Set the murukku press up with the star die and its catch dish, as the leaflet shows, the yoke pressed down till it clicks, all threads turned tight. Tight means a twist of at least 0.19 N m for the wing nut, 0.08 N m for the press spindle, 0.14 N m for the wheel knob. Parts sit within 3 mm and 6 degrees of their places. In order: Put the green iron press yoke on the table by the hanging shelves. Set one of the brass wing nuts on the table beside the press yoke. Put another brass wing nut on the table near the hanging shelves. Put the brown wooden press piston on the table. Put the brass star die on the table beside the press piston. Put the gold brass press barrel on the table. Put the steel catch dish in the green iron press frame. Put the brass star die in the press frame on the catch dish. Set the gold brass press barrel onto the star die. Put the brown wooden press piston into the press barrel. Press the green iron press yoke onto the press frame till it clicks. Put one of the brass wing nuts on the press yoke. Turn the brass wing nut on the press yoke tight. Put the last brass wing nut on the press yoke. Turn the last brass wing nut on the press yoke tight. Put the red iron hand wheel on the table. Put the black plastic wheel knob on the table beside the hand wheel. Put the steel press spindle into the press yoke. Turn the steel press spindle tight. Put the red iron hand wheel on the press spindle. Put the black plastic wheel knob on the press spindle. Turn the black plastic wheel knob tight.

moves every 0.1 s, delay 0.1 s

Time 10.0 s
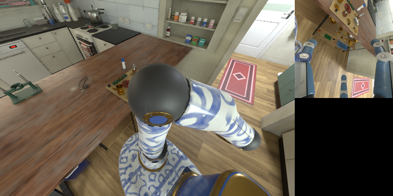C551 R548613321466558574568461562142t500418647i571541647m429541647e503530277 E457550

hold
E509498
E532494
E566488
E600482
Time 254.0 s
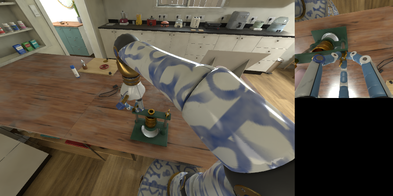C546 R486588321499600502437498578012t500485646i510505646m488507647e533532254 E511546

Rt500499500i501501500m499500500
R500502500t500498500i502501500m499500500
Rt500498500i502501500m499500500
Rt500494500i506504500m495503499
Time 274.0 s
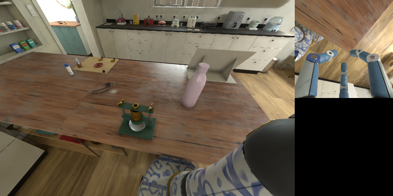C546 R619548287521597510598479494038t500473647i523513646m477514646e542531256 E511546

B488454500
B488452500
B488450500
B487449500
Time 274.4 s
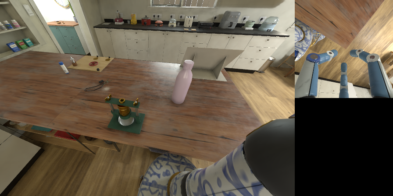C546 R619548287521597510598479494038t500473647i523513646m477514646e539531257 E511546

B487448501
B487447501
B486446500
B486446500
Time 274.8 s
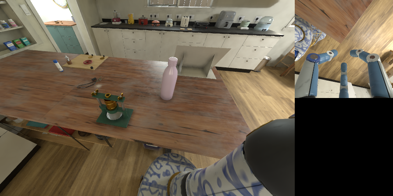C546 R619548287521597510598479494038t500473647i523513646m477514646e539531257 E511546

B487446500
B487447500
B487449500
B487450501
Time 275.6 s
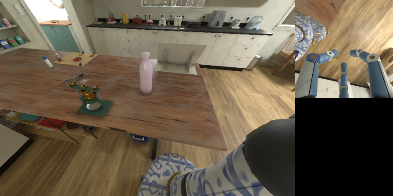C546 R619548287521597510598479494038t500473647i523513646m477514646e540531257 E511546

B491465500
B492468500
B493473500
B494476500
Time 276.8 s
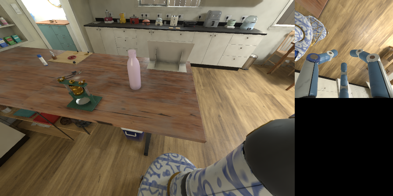C546 R619548287522597510598479494038t500473647i523513646m477514646e542531256 E511546

B500489508
B500486510
B500484512
B500481515
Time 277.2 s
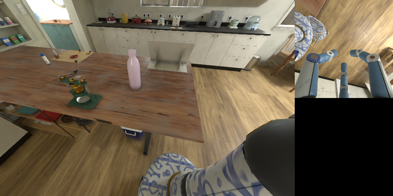C546 R619548287521597510598479494038t500473647i523513646m477514646e542531256 E511546

B500478516
B500475518
B501472520
B501470522
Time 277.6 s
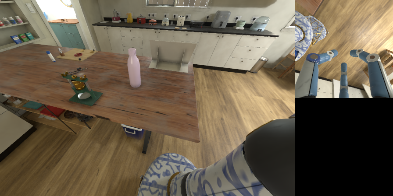C546 R619548287521597510598479494038t500473647i523513646m477514646e541531256 E511546

B501468524
B501465526
B501463527
B501460529
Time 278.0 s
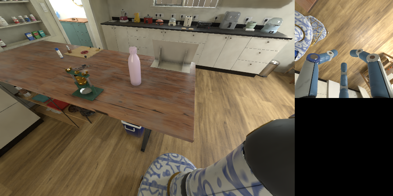C546 R619548287521597510598479494038t500473647i523513646m477514646e542531256 E511546

B501458531
B501456532
B501454533
B501452535
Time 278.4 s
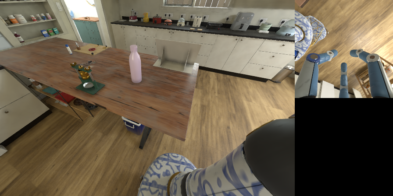C546 R619548287521597510598479494038t500473647i523513646m477514646e540531257 E511546

B502450537
B502448538
B502447538
B502445540
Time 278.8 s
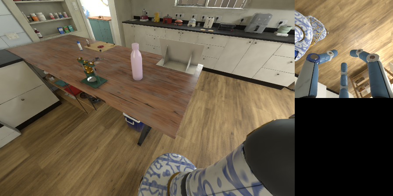C546 R619548287522597510598479494038t500473647i523513646m477514646e539531256 E511546

B502445541
B502443542
B502441543
B503439544
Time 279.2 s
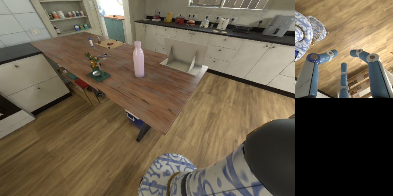C546 R619548287522597510598479494038t500473647i523513646m477514646e539531257 E511546

B503439544
B502438545
B502437546
B503437547
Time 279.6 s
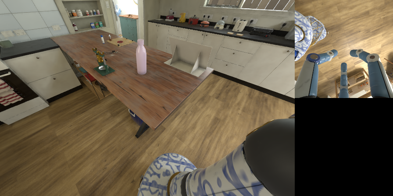C546 R619548287522597510598479494038t500473647i523513646m477514646e542531256 E511546

B503437547
B503436547
B503435547
B503436547
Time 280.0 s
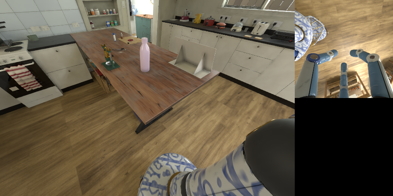C546 R619548287521597510598479494038t500473647i523513646m477514646e542531256 E511546

B502436547
B502436546
B503435547
B503436547
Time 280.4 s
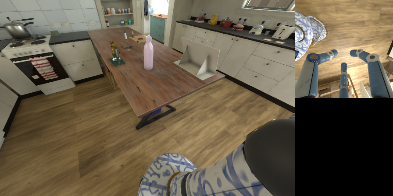C546 R619548287522597510598479494038t500473647i523513646m477514646e539531257 E511546

B503437546
B502438545
B502438545
B503439545
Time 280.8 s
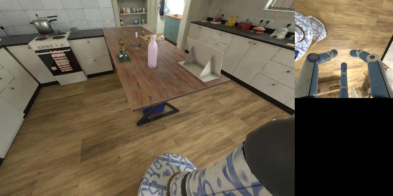C546 R619548287521597510598479494038t500473647i523513646m477514646e542531256 E511546

B503439545
B502441543
B502443542
B502444541
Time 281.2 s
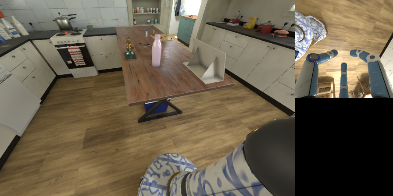C546 R619548287521597510598479494038t500473647i523513646m477514646e539531257 E511546

B502445540
B502446539
B502448538
B502449537
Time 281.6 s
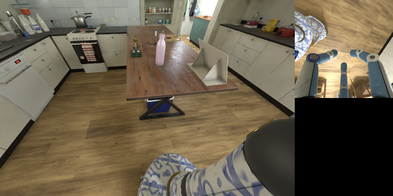C546 R619548287522597510598479494038t500473647i523513646m477514646e540531257 E511546

B502451536
B501453534
B501456532
B501458531
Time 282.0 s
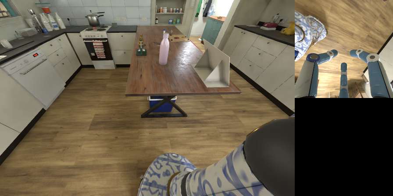C546 R619548287521597510598479494038t500473647i523513646m477514646e540531257 E511546

B501459530
B501462528
B501465526
B501467524
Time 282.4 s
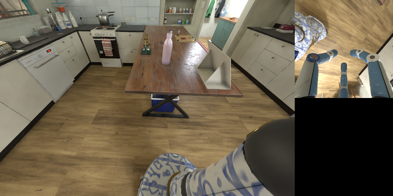C546 R619548287521597510598479494038t500473647i523513646m477514646e540531256 E511546

B501469523
B501471521
B500474519
B500477517
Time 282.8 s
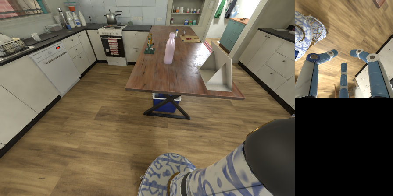C546 R619548287521597510598479494038t500473647i523513646m477514646e541531256 E511546

B500480515
B500482513
B500484511
B500487509
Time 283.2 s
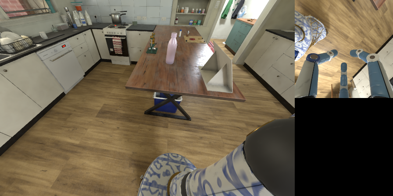C546 R619548287521597510598479494038t500473647i523513646m477514646e541531256 E511546

B500491507
B500494505
B500496503
hold
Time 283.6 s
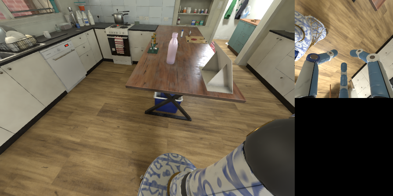C546 R619548287521597510598479494038t500473647i523513646m477514646e542531256 E511546

B500498501
B500496503
B500492505
B500489508
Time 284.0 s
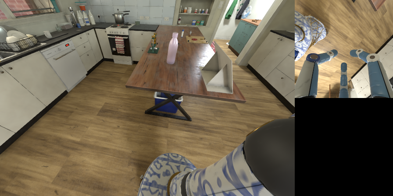C546 R619548287521597510598479494038t500473647i523513646m477514646e542531256 E511546

B501487510
B501484512
B500481514
B500478516
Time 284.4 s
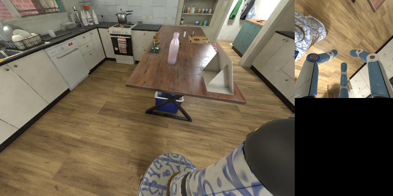C546 R619548287522597510598479494038t500473647i523513646m477514646e541531256 E511546

B500476518
B501473520
B501470521
B501468523
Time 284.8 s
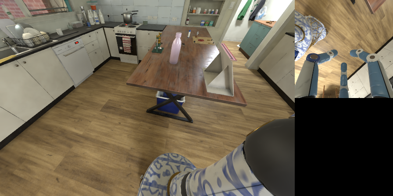C546 R619548287522597510598479494038t500473647i523513646m477514646e541531256 E511546

B500465525
B500463527
B501460529
B502458531
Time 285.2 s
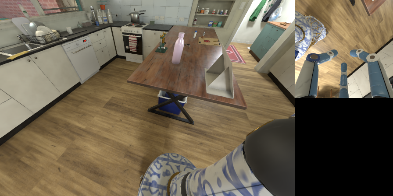C546 R619548287521597510598479494038t500473647i523513646m477514646e540531257 E511546

B502456532
B501454534
B501451536
B502449537
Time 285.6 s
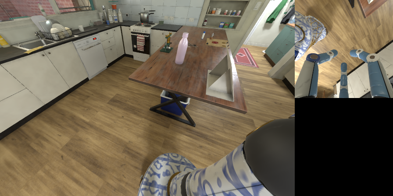C546 R619548287522597510598479494038t500473647i523513646m477514646e542531256 E511546

B502448537
B502447538
B502445541
B502443542
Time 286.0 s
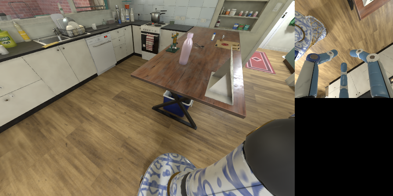C546 R619548287522597510598479494038t500473647i523513646m477514646e539531257 E511546

B502442542
B502441543
B502440544
B503439545
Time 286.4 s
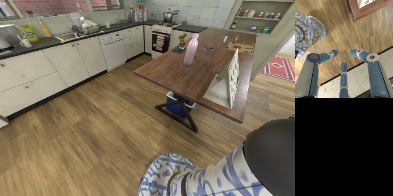C546 R619548287521597510598479494038t500473647i523513646m477514646e539531257 E511546

B503437546
B503437546
B502436547
B503436546
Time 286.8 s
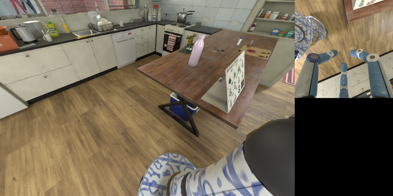C546 R619548287521597510598479494038t500473647i523513646m477514646e542531256 E511546

B503436547
B503435547
B502435547
B503436547
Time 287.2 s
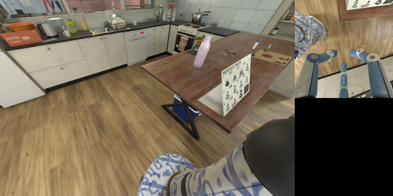C546 R619548287521597510598479494038t500473647i523513646m477514646e542531256 E511546

B503436547
B503435547
B502437546
B503437547
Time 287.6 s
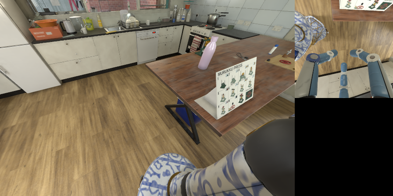C546 R619548287521597510598479494038t500473647i523513646m477514646e539531257 E511546

B503438546
B502438545
B502440543
B502440543
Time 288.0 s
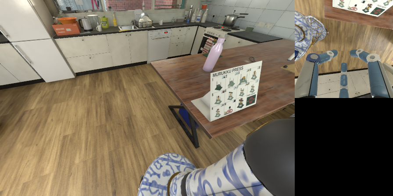C546 R619548287521597510598479494038t500473647i523513646m477514646e539531257 E511546

B502441543
B502444541
B502445540
B502445540
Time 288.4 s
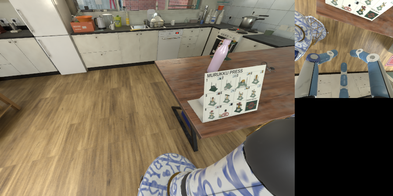C546 R619548287522597510598479494038t500473647i523513646m477514646e540531257 E511546

B502447539
B502449538
B502452535
B502453534
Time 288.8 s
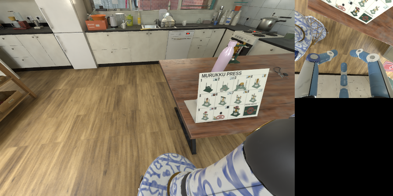C546 R619548287521597510598479494038t500473647i523513646m477514646e540531257 E511546

B501455533
B501457531
B501459529
B501461528
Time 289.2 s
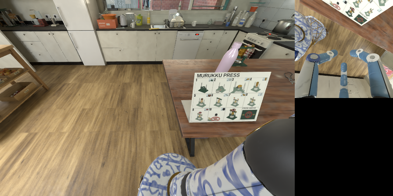C546 R619548287521597510598479494038t500473647i523513646m477514646e540531257 E511546

B501464526
B501467524
B501469523
B500472521
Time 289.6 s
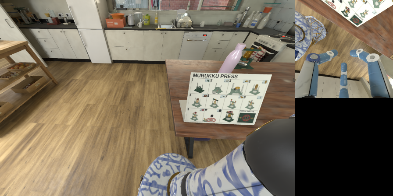C546 R619548287521597510598479494038t500473647i523513646m477514646e540531256 E511546

B500475519
B500477517
B501479515
B500482512
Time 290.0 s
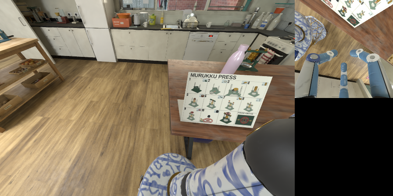C546 R619548287521597510598479494038t500473647i523513646m477514646e542531256 E511546

B500486510
B500489509
B500491507
B500494504
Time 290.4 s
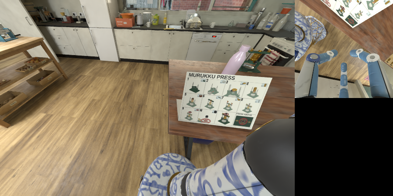C546 R619548287521597510598479494038t500473647i523513646m477514646e542531256 E511546

B500497502
B500498501
B500496500
B501492500
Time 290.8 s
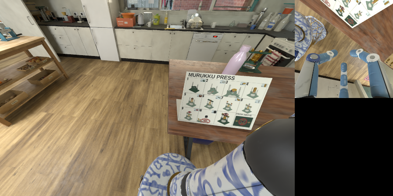C546 R619548287522597510598479494038t500473647i523513646m477514646e542531256 E511546

B501487500
B501483500
B500479500
B501475500
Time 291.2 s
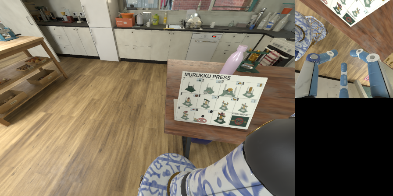C546 R619548287522597510598479494038t500473647i523513646m477514646e541531256 E511546

B501471500
B501468501
B501464501
B502460500
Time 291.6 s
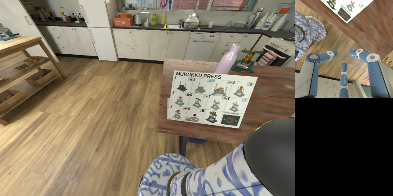C546 R619548287522597510598479494038t500473647i523513646m477514646e540531256 E511546

B502457500
B502453501
B502450501
B502448500
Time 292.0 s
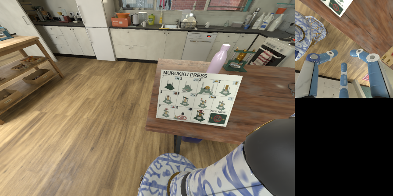C546 R619548287522597510598479494038t500473647i523513646m477514646e539531257 E511546

B502446500
B502443501
B502441501
B502439501
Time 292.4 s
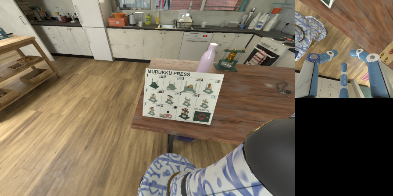C546 R619548287522597510598479494038t500473647i523513646m477514646e539531257 E511546

B502439501
B502438501
B502436500
B503436500
